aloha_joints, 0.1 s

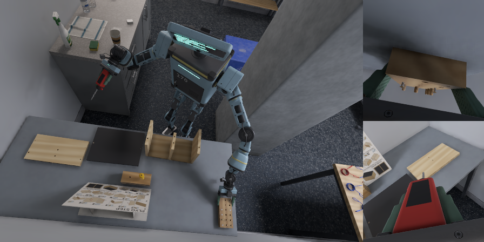R joints 40 42 9 128 41 -97 19, 492 -398 1159, 82 0 -58, -1 -100 0, 42. L joints 69 60 -102 50 8 -14 -71, 533 696 784, 65 42 -63, -53 85 2, 90. Torso joints 492. Base. Camera 888 329 2058, -47 -17 -87, -57 81 15
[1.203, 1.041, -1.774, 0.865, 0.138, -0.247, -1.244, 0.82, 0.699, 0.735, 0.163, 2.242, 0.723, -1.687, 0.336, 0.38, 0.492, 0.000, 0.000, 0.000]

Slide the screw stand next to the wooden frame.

[1.158, 1.122, -1.715, 1.054, 0.056, -0.356, -1.201, 0.77, 0.700, 0.736, 0.164, 2.244, 0.724, -1.688, 0.337, 0.29, 0.492, 0.000, 0.000, 0.000]
